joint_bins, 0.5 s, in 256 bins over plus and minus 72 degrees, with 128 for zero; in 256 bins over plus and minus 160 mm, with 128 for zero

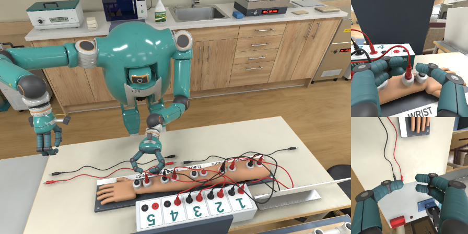R joints 91 97 -62 111 92 -82 50, 495 -386 202, 23 -6 -97, 95 -20 24, 22, tips 0 -20 129, 12 19 131, -12 19 131. L joints 50 -2 -27 92 -20 -43 120, 637 -99 117, 90 -38 -20, -38 -92 2, 22, tips 0 20 129, 12 -19 130, -12 -19 130. Torso joints 425. Base. Camera 1084 -121 780, -71 22 -67, 31 95 -1

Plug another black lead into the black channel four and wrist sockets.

110 133 115 139 104 144 132 44 128 128 128 128 128 128 128 128 128 149 143 129 152 165 79 103 44 128 128 128 128 128 128 128 128 128 128 128 128 128
